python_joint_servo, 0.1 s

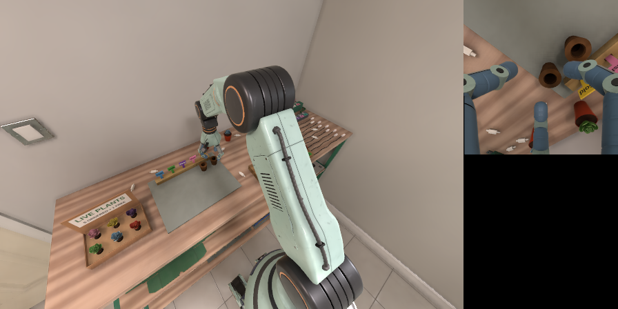R joints 5 31 87 0 55 -19, 538 -51 976, -1 -1 -100, 97 25 -1, 58, tips 0 -37 146, 32 18 146, -32 19 146. Torso joints 283. Base. Head -33 46. Camera 39 166 1535, 58 -38 -72, -55 -84 0
arm.servo_j([0.090, 0.543, 1.522, 0.005, 0.955, -0.340])
arm.gripper.move(0.058)
arm.move_thumb(0.000, -0.037, 0.146)
arm.move_index(0.032, 0.018, 0.146)
arm.move_middle(-0.032, 0.019, 0.146)
torso.move(0.283)
base.move(0.000, 0.000, 0.000)
head.move(-0.582, 0.807)

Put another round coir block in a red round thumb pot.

arm.servo_j([0.028, 0.592, 1.436, 0.005, 0.988, -0.234])
arm.move_thumb(0.000, -0.036, 0.146)
arm.move_index(0.031, 0.018, 0.146)
